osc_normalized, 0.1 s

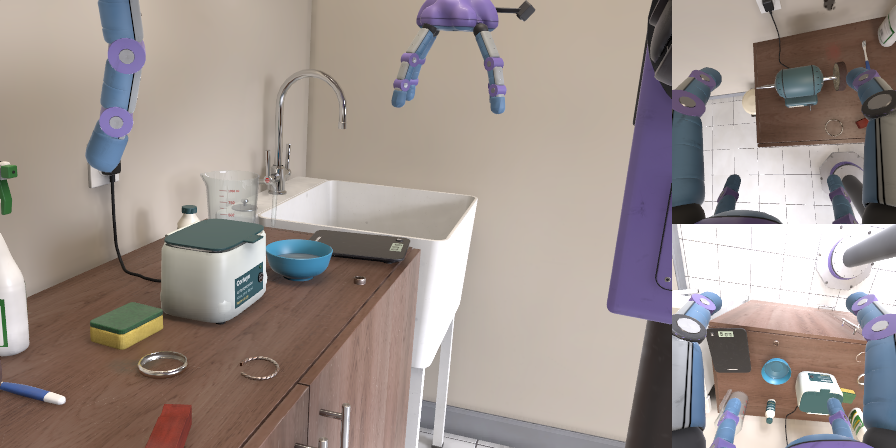R 417 -475 362, 0 0 -100, 52 85 0, 195, tips 0 -109 179, 109 0 179, 0 109 179, -109 0 179. L 471 415 425, 49 18 -85, 64 -74 21, 195, tips 0 110 179, 110 0 179, 0 -110 179, -110 0 179. Camera 95 673 442, 40 -88 -26, -90 -43 5

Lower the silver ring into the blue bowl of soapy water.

[0.021, -0.003, -0.025, 0.061, 0.013, -0.014, -0.80, 0.000, 0.000, 0.000, 0.000, 0.000, 0.000, 0.000, 0.000, 0.000, 0.000, 0.000, 0.000, 0.000, 0.000, 0.000, 0.000, 0.000, 0.000, -1.00, 0.000, 0.000, 0.000, 0.000, 0.000, 0.000, 0.000, 0.000, 0.000, 0.000, 0.000, 0.000]
